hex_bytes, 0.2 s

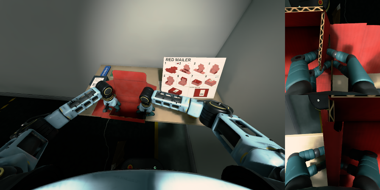R 21 621 315, -1 100 1, -99 -2 14, 9, tips 19 -13 109, 19 12 109, -19 12 109, -19 -13 109. L -204 605 347, 1 100 0, -99 1 17, 0, tips 18 -8 123, 19 -22 125, -19 -8 126, -19 7 125. Base. Head 0 52. Camera 617, 0 79 61, 100 0 0

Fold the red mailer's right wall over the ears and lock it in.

8057F1817800800800E408008008008008138048008107FC8008008008087FE8197F68057F6FFD800800800800800800800800800800800800800800800800800
